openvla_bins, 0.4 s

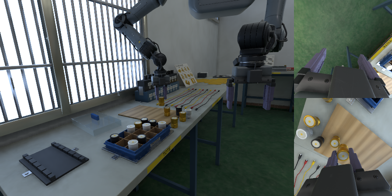R 81 -3 916, 6 97 23, -98 10 -14, 34. L 322 22 516, 6 97 23, -96 -1 27, 94. Base. Camera 332, -6 -97 -24

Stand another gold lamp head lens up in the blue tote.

115 146 60 128 128 128 1 128 128 128 128 128 128 255 128 128 128
